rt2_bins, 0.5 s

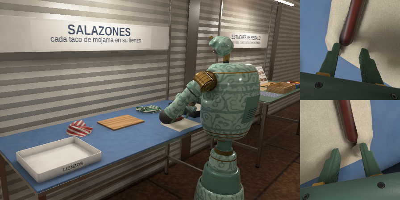R 414 -75 46, 46 1 -89, 89 2 46, 34. L 413 97 45, 46 1 -89, -89 -2 -46, 34. Base. Camera -795 1474 643, 70 -67 -24, -69 -73 2

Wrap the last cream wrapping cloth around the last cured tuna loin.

0 108 128 129 128 136 128 169 107 127 129 128 136 128 170 128 128 128
